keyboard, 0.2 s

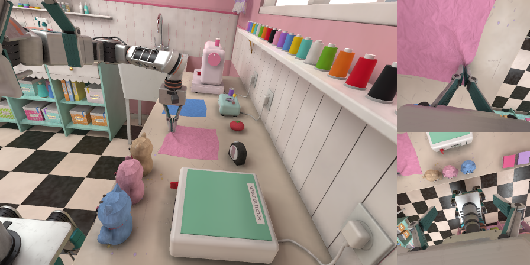R -229 120 328, 0 100 0, -3 0 -100, 144. L -71 439 742, 0 100 0, -100 0 3, 3. Camera 1296, 5 52 85, 100 -9 0

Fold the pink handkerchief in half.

L> d1 x3
